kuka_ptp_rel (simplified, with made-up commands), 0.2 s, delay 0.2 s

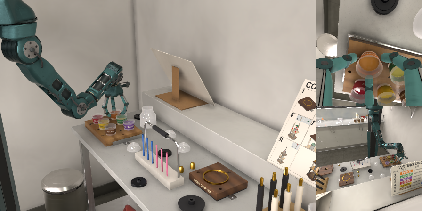R joints -45 29 90 31 -91 136, 385 379 62, 0 0 -100, 12 -99 0, 57, tips 0 -37 152, 31 18 152, -32 18 152. Torso joints 647. Base. Camera 368 -1299 736, 13 92 -36, 99 -15 -3

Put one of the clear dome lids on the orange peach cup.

GRIP(63.2)
SET_thumb({thumb_x 0.0, thumb_y -1.1, thumb_z 0.6})
